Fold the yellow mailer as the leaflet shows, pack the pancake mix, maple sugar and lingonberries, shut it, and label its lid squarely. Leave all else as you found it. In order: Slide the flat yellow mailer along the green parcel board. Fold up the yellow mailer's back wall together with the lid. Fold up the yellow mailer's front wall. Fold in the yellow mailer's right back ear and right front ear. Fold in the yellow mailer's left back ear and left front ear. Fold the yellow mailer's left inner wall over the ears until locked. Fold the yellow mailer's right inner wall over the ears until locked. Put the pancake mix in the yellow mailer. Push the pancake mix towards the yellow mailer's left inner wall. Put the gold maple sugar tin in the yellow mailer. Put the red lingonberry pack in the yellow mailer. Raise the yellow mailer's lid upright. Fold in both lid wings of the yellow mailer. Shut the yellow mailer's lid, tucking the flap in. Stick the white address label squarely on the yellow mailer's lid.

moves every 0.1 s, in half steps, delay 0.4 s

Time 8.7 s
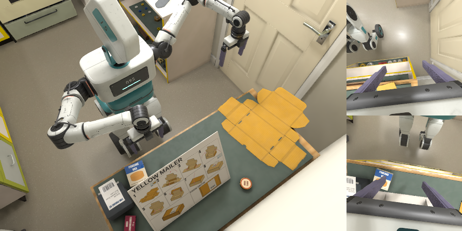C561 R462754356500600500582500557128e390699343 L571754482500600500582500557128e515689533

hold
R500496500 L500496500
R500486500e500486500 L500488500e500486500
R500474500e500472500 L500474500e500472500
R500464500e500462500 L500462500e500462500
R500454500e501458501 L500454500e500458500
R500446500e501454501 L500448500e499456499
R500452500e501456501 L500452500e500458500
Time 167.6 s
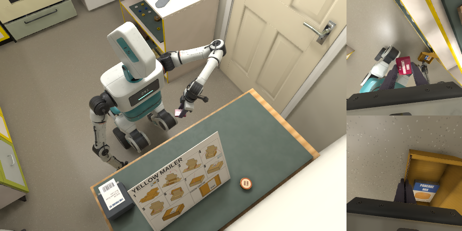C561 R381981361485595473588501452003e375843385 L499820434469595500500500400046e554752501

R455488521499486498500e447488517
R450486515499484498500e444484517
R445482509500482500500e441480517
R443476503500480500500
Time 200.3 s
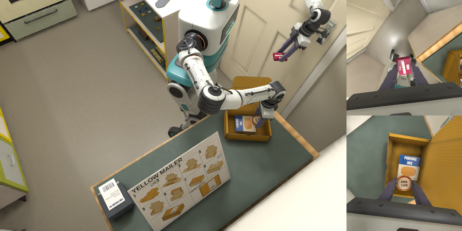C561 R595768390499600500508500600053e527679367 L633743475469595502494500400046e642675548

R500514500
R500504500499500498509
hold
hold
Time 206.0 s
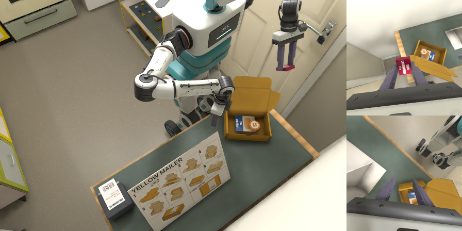C561 R539753386500600500544500590062e468674378 L619717431514589458408496461046e630635531

B500500432
B500500438
B500500446
R503500499 L502500501 B500500454
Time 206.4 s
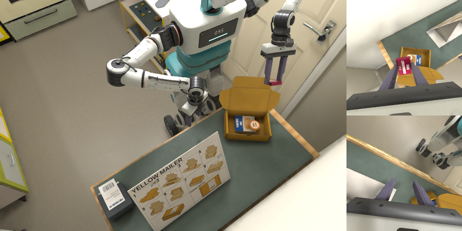C561 R512753387500600500564500577062e441674396 L600717411504589455401496484046e635635506

B500500463
L502500501 B500500473
B500500484
R503500499 L504498502
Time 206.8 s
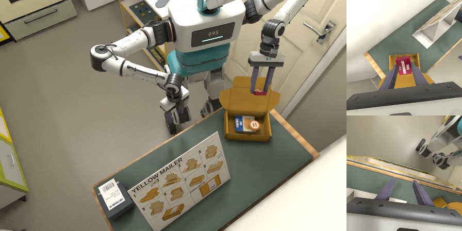C561 R491753391500600500577500564062e423674414 L583717399496589455400497502046e634635485

hold
L502500501
hold
hold
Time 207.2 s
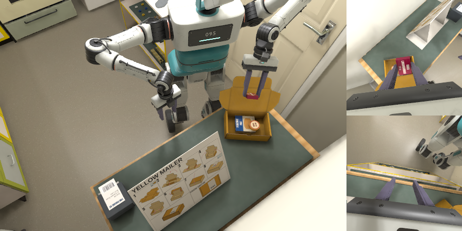C561 R484753394500600500581500558062e416674423 L576717396493589456401497510046e632635476

L500546494525500497500e500530437
L502594490548498494500e494562378
L500618489560498492500e475572368
L500618496559500494500e453572379
L498618499557500493500
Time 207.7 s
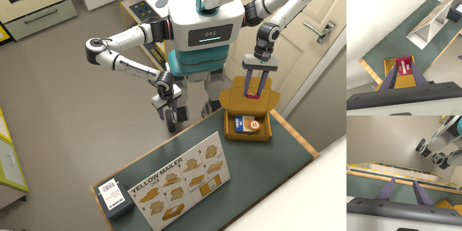C561 R484753394500600500581500559062e416674423 L576717396493589456401496509046e633635476

L502616496555498493500
L501606492544498494500
L500588489529500497500e464596442
L500552494514500497500e484564470
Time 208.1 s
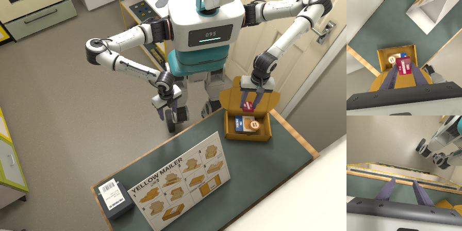C561 R484753394500600500581500559062e416674423 L576740394497600495400498507046e627649450

hold
hold
hold
hold
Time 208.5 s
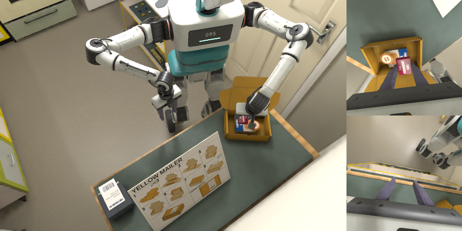C561 R484753394500600500581500559062e416674423 L576762393501595530400499507046e616671431

hold
hold
L503498499
hold
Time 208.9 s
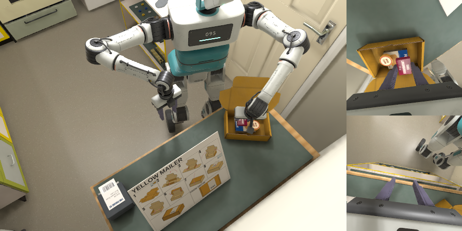C561 R484753394500600500581500559062e416674423 L576765393502595531400500506046e615673429

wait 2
L500534500
L500566500
L500568500
L500552500
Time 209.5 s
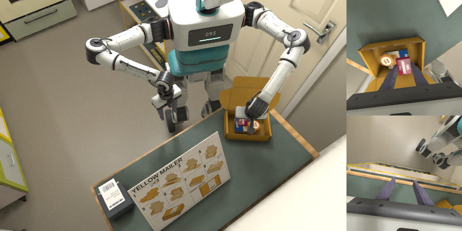C561 R484753394500600500581500559062e416674423 L577764393502595531400500506046e615673430

L500528500
L498510499500500500509
hold
hold
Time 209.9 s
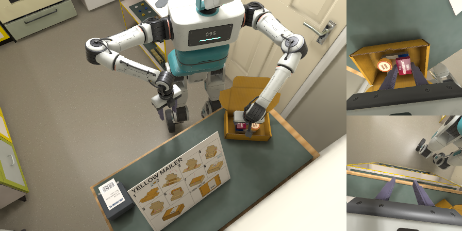C561 R485753394500600500581500559062e416674423 L577775393502595531400500506046e614679428

L500502500
hold
hold
hold
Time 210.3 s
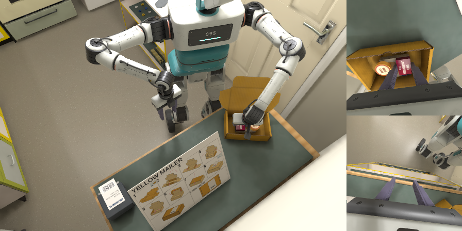C561 R485753394500600500581500559062e416674423 L577778393502595531400500506046e614682427

hold
hold
hold
L499500502
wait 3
R553482513497486497509 L500472500
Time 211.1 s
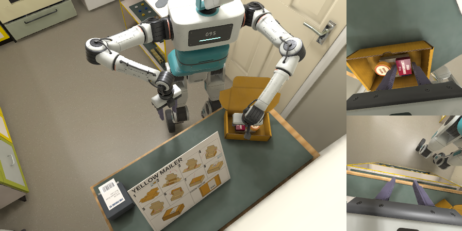C561 R484753394500600500581500559062e416674423 L577779393502595531400500506055e614682427

R608464527495472491518 L500444500
R629458534495468491500e578460452 L500432500
R627460533496468490527e585462457 L505436498500496500494
R626460531496468490500e587464463 L527450477497480501500
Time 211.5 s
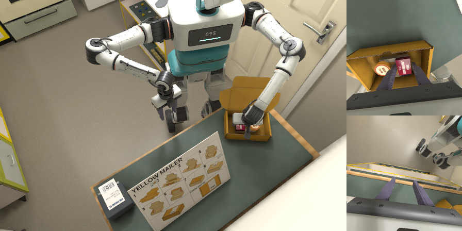C561 R486752394500600500580500559062e416674423 L577778393502595531400500506055e614682427

R626458531496468490510e591468469 L554468459497462503487
R628458531496468490500e593472474 L577480467498448506500
R627460533496468490509e595476481 L588484487498442506491e575506538
R625460532496468490500e597482486 L593484511500440506500e590504555
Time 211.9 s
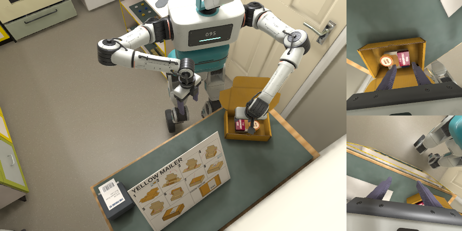C561 R513743401507600497564498577089e432666414 L578764392501595530400500503055e616674430

R625458532496468490510e596486492 L597486532503440508493e595504568
R626458531495468487500e597490497 L600486541506440507500e596512581
R626460531495468487509e596494503 L600486546506442507493
R620466530496470490500e594498509 L596488551506442507500
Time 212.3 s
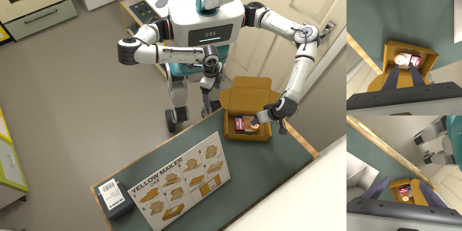C561 R541734408515599496543497590108e453660408 L595759387486596526407496464036e627674435

R610478526495474491500e589506511 L589488557505442509493e570520603
R587510519497480492500e570516508 L576490568509442510500e563528609
R564546512498488495500 L563494578511444511494
R542574502 L537498589512446512500
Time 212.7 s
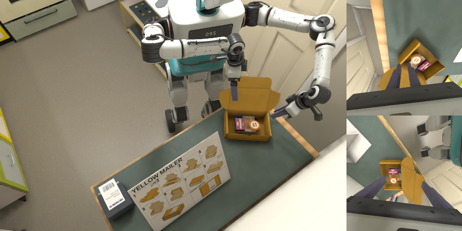C561 R568725415523597497519498598127e476657407 L617756396470594519433493426022e648676453

R530588500499500497497 L510502595514452512500e531546623
R527594498 L477508586511466509500
R524590495501500498466 L453514565507482505500
R512556486 L462510534504494502500
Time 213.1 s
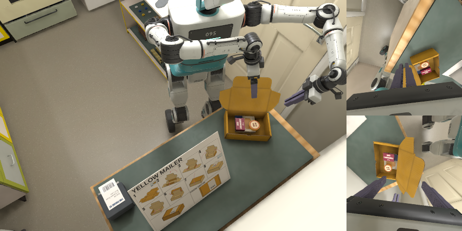C561 R586730419527596499506500600127e493660409 L632754411457590508471494404008e662681477

R502518475498500499460e501508498 L486504512
R497500471498500499469e494500498
R497500471500500500460e493502497
R498500469500500500469
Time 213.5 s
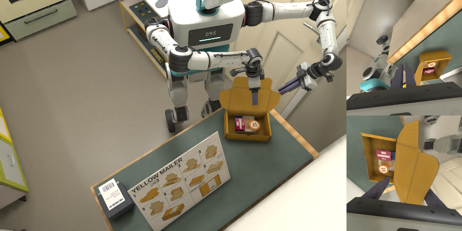C561 R592750418527596499506499600094e500670407 L626756428450587503494499400008e666689500

R498500469500500500460
R499500471
R499500476
R500502485 L500500500
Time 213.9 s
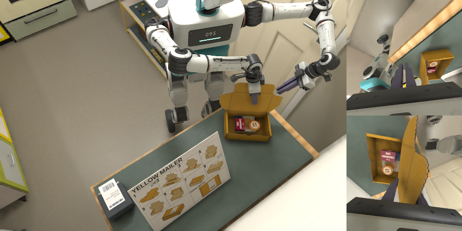C561 R591750412527596499506500600032e499672406 L626756429450587503493500400008e666690501

hold
hold
R499500497
hold
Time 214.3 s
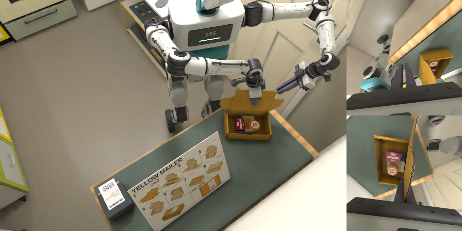C561 R591750407528596499506499600003e498674405 L626756429450587503493500400008e666690501

hold
L496500472
L493500445500498500500
L490500435
L492500436
L492500436e487478436
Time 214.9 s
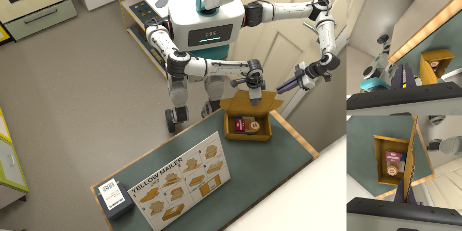C561 R591750406528596499506500600003e498674405 L626756428450587503493500400008e666690501

L488500441500500500518
L480500448
L472502458498500499533
L458504470
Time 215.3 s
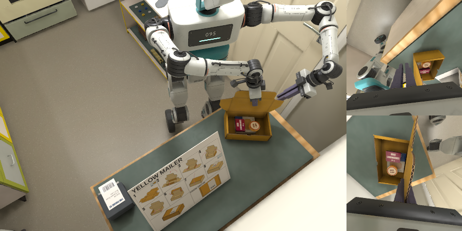C561 R591750406528596499506500600003e498674405 L624756418450587503494501400008e665686487

L447506482497500501532
L446508495
L448508505500498500483
L449506518
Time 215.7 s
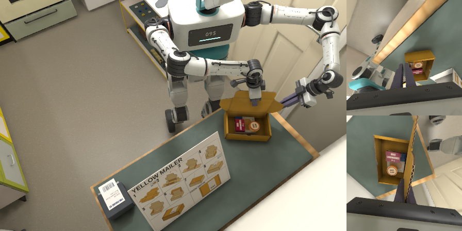C561 R591750406527596498507500600003e498674405 L620757405450587504494501400008e661683475

L456504527499500502484
L473502519499502502500
L489500511502502501490
L494500504
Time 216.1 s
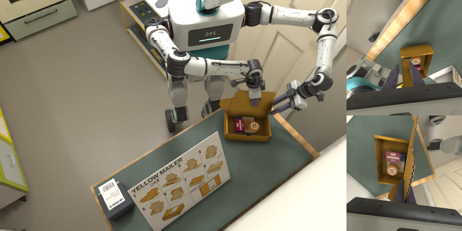C561 R591750406527596498507500600003e498673405 L611758402450587503494500400036e660683472

L495500502
hold
hold
R502502501498500499510
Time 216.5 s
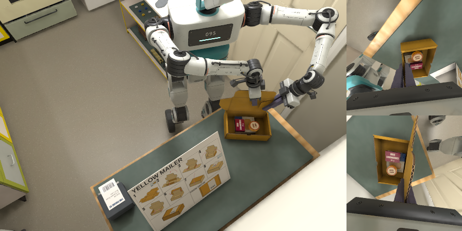C561 R591750406527596499506500600003e498674405 L604758405451587502495499400007e661683473

R499502502498500499513
R497502503
R494494504
R483458504
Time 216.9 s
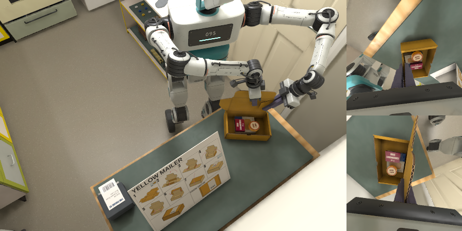C561 R591750406528596499506499600003e498674405 L604758405451587502495500400006e660683473

R475416503
R471398501e466446510
R471398501 Le498494499
R471398503
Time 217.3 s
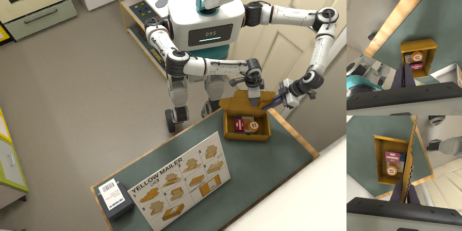C561 R589749407528596499506500600016e497673405 L603758405451587503494500400006e660683473

R467406506501498498495
R454448518499500487500
R437494532498500473493
R426524538500500470500e363518486
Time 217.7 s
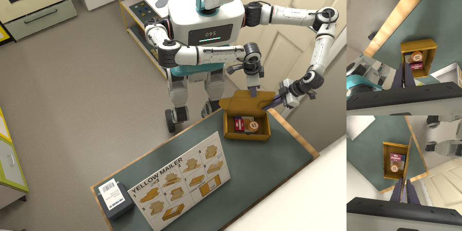C561 R583727407528596498506500600016e490663407 L603758405450587503494500400006e660682473

R424544536500500474500e374528495
R427566530500500485500e399536499
R432582522500498494500e425540499
R443592513e447544497
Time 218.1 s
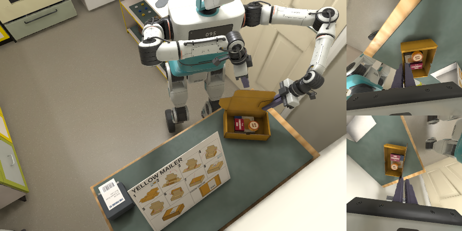C561 R572718412541591497506501600007e473659406 L603758405450587503494500400006e660682473

R455598505e463544495
R465600496
R473600491
R483574493
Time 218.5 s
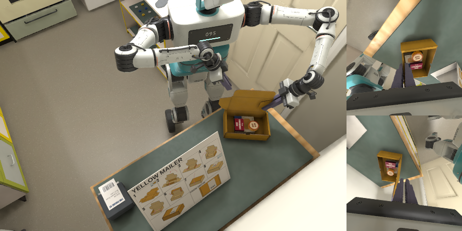C561 R556733418551586496506501600007e450666405 L603758405450587503494500400006e660682472

R494532498
R498506499
hold
hold
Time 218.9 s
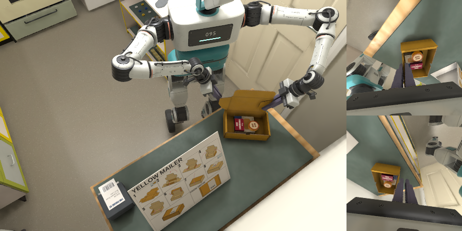C561 R549755417550586497506500600007e444678404 L603758405450587503494500400006e660682472

R501500487502502501500
R501500466500504500525
R511500457500504500500
R524500462500502500535
R538504470
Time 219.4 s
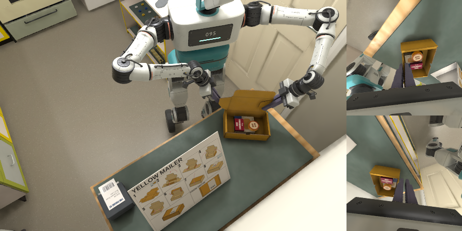C561 R549757417550586497506500600007e444680403 L603758405450587503494500400006e660682472

R547506476498500499523e545498486
R547508485
R549508497500500500483
R549506507
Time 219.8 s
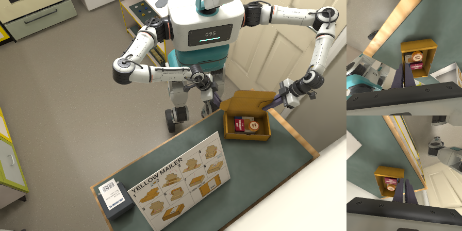C561 R551757410550587497508499600017e445681403 L604758405450587502495500400006e660682473

R545502517
R532500518
hold
R505500504
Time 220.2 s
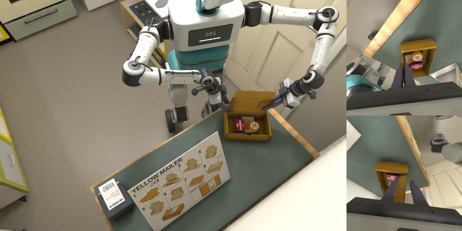C561 R561758406549587496508500600035e455681400 L604758405450587502495500400006e660682473

R501500503501500498485
hold
R502500501
hold
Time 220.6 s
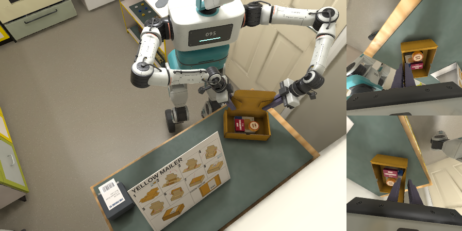C561 R567759409549587496508500600025e462681399 L604758405450587503494500400006e660682473

R502500501500500500495
R503500499500500500495
R501500498
R502500496
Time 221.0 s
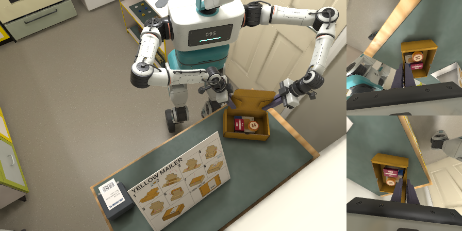C561 R567759409550587496508500600010e462682399 L603758405450587503494500400006e660682472

hold
hold
L499500502499502502510
L497500503499504502504
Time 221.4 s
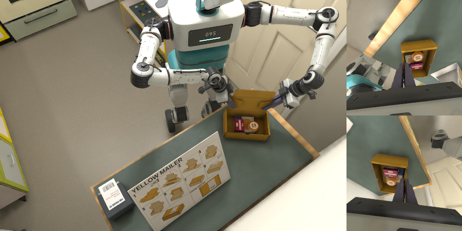C561 R567759409550587496509500600007e462682399 L603758405450587503494500400006e660682472

L497500503500506500527
L505500493
L518500482500502500525
L538496481
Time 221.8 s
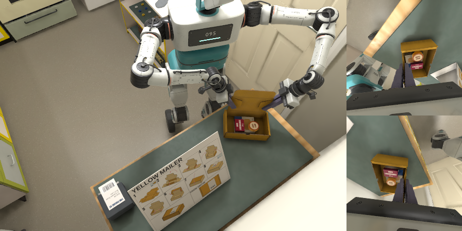C561 R567759408550587496509500600007e462682399 L603758405450587503495500400006e660682473

L552490485
L566480493500500500492
R500500500504500500500 L569468505500500500486
R499502493522500498500 L545434527
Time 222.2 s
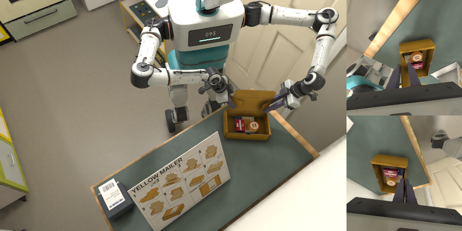C561 R568759408550587496508500600007e462682399 L605758404451587504492500400035e660682471

R498504484540500497500 L512404544499500497500
R499506482547500496500 L472406530490498487512
R500508485545500495500 L439428505482498475533
R500508485543500496500 L412448483475496466500e485448494
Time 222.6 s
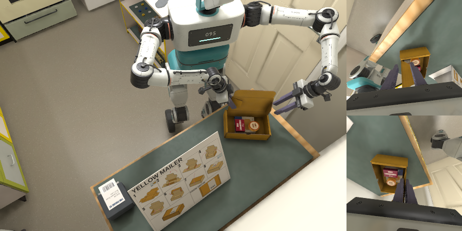C561 R568759408550587496508500600007e462682399 L616755402450587504492500400042e661682473

R500508485536500496500 L398462469470494462500e471432466
R499506491520500498500 L406482470476496468500
L419500475484498480500
R501502498500502500500 L428508476488498486500
